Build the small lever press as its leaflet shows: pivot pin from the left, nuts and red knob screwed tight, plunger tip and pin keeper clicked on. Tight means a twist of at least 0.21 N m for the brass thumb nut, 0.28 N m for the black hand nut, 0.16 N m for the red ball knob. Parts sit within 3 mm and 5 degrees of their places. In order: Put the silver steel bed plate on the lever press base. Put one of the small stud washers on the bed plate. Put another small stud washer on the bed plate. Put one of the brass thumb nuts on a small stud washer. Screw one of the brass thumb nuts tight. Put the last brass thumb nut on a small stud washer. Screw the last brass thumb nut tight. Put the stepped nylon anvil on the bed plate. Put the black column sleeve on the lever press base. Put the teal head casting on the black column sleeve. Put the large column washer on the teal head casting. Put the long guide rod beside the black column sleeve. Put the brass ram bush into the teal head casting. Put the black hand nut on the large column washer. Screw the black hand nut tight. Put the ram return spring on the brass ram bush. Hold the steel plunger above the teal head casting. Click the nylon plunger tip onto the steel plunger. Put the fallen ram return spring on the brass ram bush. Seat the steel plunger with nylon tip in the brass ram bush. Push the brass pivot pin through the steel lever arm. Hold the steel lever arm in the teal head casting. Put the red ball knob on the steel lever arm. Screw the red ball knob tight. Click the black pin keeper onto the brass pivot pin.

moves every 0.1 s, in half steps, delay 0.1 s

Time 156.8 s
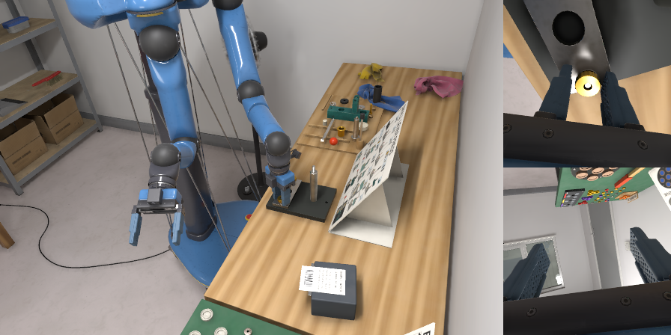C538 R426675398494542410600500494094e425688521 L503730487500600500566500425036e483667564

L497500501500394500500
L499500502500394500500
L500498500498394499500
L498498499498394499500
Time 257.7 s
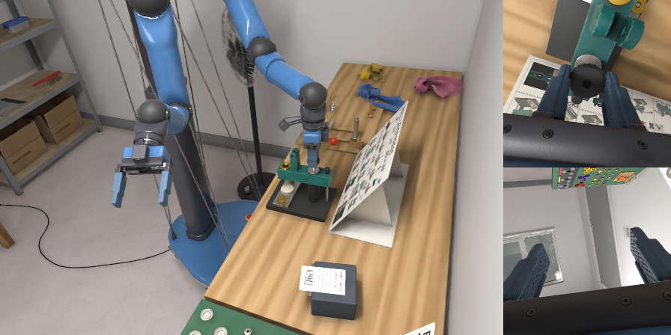C538 R426642398494542410600500494094e425656521 L530693489500600500523500597038e496628561

L501504503501500503500
L501510503
L502514501501500503500
L502514501
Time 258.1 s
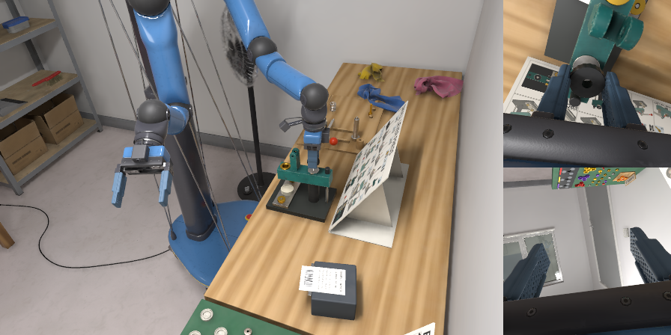C538 R426642398494542410600500494094e425656521 L530695490498600500523500597038e496628561

L500512500
L500512500
L499512502
L499508502
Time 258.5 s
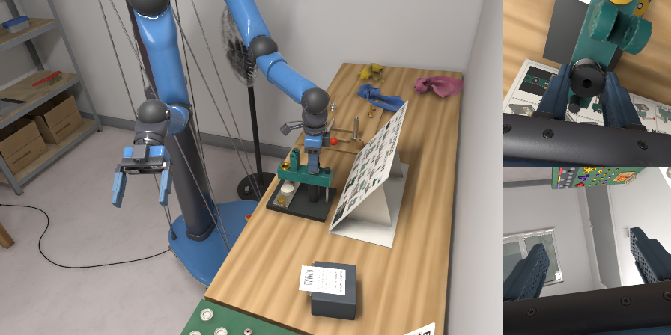C538 R426642398494542410600500494094e425656521 L531698490498600500523500597038e497627561

hold
hold
hold
L499500502500546500500
L499500502500592500500
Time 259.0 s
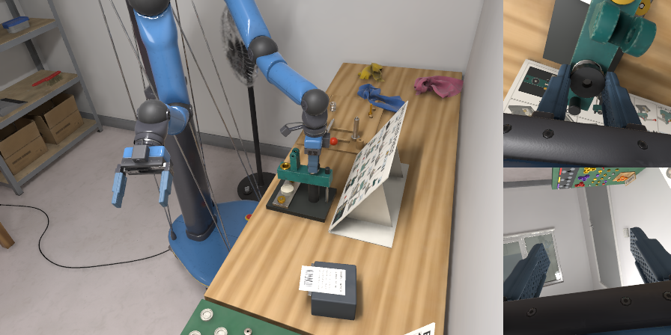C538 R426642398494542410600500494094e425656521 L531699490498600500523501597038e497627561

L499500502502608501500
L499500502502610501500
L499500502500610500500
L499500502500610500500
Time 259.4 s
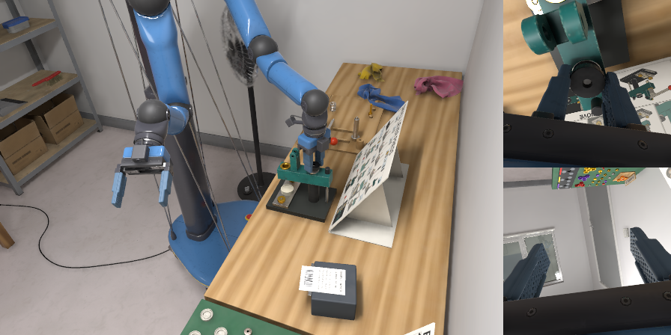C538 R426642398494542410600500494094e425656521 L531699490498600501584501554038e497627560

L499500502502610501500
L499500502500610500500
L499500502500610500500
L499500502502610501500
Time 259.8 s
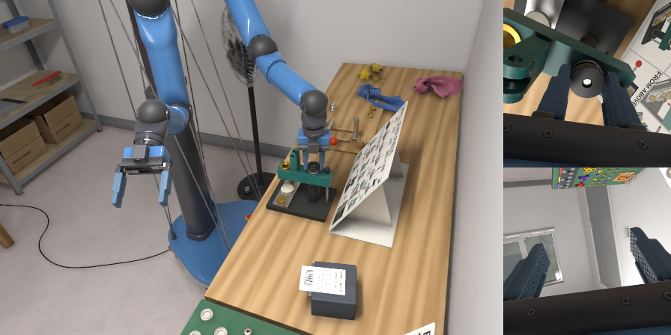C538 R426642398494542410600500494094e425656521 L531699490500600501596500473038e497627560

L499500502500608500500
L499500502500610500500
L499500502502610501500
L499500502502608501500
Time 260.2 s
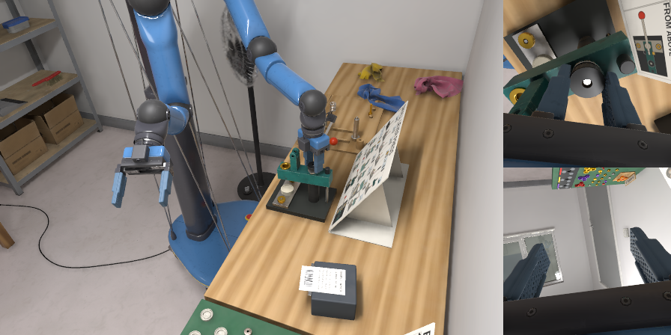C538 R426642398494542410600500494094e425656521 L531699490501600501544500410038e496628561

L499500502500610500500
L499500502502610501500
L499500502502610501500
L499500502500602500500
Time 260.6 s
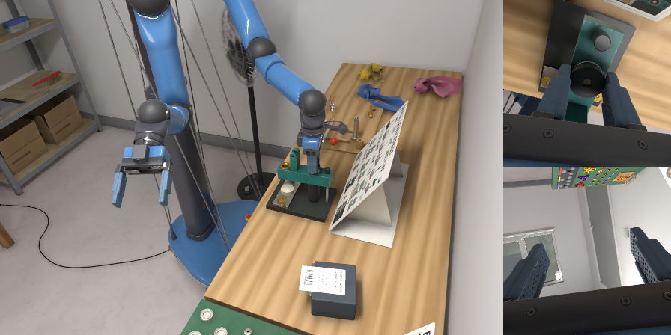C538 R426642398494542410600500494094e425656521 L531699490501600500462500407038e496628561

L499500502500562500500
L499500502502522501500
hold
L499500502500500500500
